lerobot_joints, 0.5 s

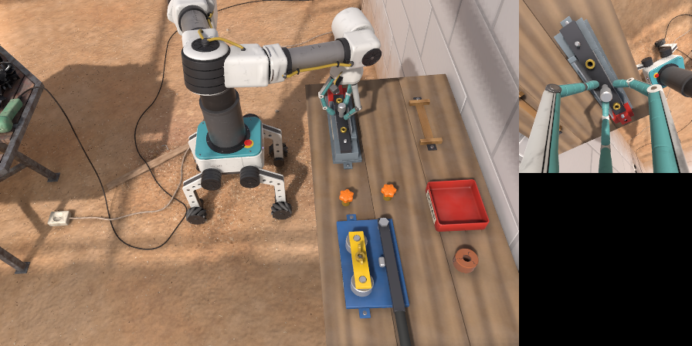R joints -35 102 31 103 -78 81 78, 431 -410 927, -4 7 -100, -51 86 8, 33, tips 0 -22 199, 20 11 199, -20 12 199. Torso joints 322. Base. Camera 294 -1316 1865, -8 60 -80, 99 0 -11
{"j1.pos": -34.8, "j2.pos": 102.4, "j3.pos": 30.8, "j4.pos": 102.9, "j5.pos": -77.8, "j6.pos": 80.9, "j7.pos": 78.0, "grip.pos": 19, "thumb_x.pos": 0.0, "thumb_y.pos": -21.7, "thumb_z.pos": 199.1, "index_x.pos": 20.3, "index_y.pos": 11.5, "index_z.pos": 199.4, "middle_x.pos": -20.0, "middle_y.pos": 11.9, "middle_z.pos": 199.4, "t1.pos": 322.4, "forward.pos": 0.0, "left.pos": 0.0, "turn_left.pos": 0.0}

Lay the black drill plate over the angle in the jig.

{"j1.pos": -27.5, "j2.pos": 97.5, "j3.pos": 31.4, "j4.pos": 96.0, "j5.pos": -80.7, "j6.pos": 91.9, "j7.pos": 49.0, "grip.pos": 33, "thumb_x.pos": 0.0, "thumb_y.pos": -36.4, "thumb_z.pos": 199.2, "index_x.pos": 28.9, "index_y.pos": 16.4, "index_z.pos": 199.3, "middle_x.pos": -28.7, "middle_y.pos": 16.8, "middle_z.pos": 199.4, "t1.pos": 322.4, "forward.pos": 0.1, "left.pos": 0.0, "turn_left.pos": 0.0}
